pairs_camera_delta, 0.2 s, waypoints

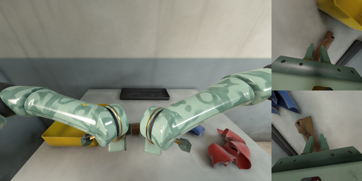R 60 192 375, 2 55 84, -19 82 -53, 23. L -58 189 381, 2 55 83, -11 -83 55, 23. Base. Head 0 32. Camera 1244, 0 -85 -52

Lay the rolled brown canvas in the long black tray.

R: position x=+2 y=-13 z=-9 rotation rx=-4.5 ry=-1.6 rz=-0.3 grip=+1 | L: position x=-1 y=-13 z=-8 rotation rx=-4.3 ry=+0.9 rz=+2.3 grip=+2 | head pan=-0.1 tilt=+0.0
